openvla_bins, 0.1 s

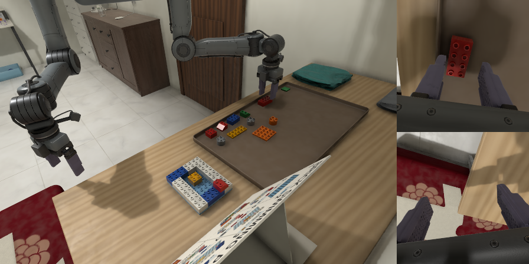R -405 104 705, 7 79 61, 91 20 -36, 94. L 302 -167 1007, 8 79 61, 62 44 -65, 48. Base. Camera 560, -7 -79 -61

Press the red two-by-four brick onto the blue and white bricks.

128 128 128 128 128 128 255 128 128 128 128 128 128 131 128 128 128
